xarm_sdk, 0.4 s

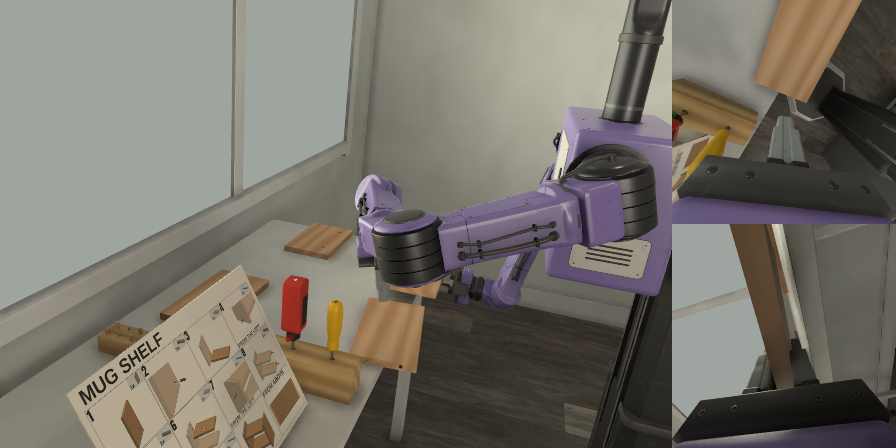R 384 -396 794, 100 -1 -1, -1 9 -100, 22. L 418 49 942, -13 -5 -99, -93 -35 14, 0. Base. Camera 208 1063 1458, 29 -90 -34, -94 -33 7
right.set_servo_cartesian([383.8, -395.9, 794.4, -90.4, 5.1, -90.3])
right.set_gripper_position(200)
left.set_servo_cartesian([417.6, 48.7, 941.6, 171.8, 0.0, -69.3])
left.set_gripper_position(0)
base.move(0.0, 0.0, 0.0)

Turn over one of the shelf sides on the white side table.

right.set_servo_cartesian([382.7, -395.0, 770.9, -90.4, 0.1, -90.3])
right.set_gripper_position(0)
left.set_servo_cartesian([417.2, 49.2, 941.6, 171.8, -0.1, -69.3])
